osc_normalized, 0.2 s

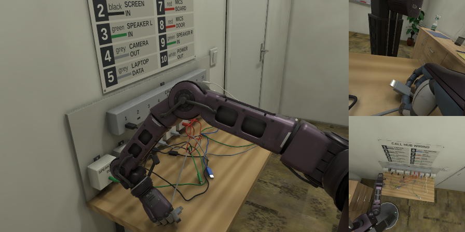R 350 -359 872, -42 -13 -90, -30 96 0, 5, tips 12 26 90, 17 50 91, 5 38 52, -8 37 47, -18 36 43. Base. Camera 447 191 1422, -18 -90 -40, -97 22 -5

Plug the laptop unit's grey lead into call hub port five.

[-0.001, 0.001, -0.052, 0.000, 0.000, 0.000, 1.00, 0.005, 0.028, -0.028, 0.004, -0.027, -0.027, 0.000, 0.000, 0.000, 0.000, 0.000, 0.000, 0.000, 0.000, 0.000, 0.000, 0.000, 0.000]
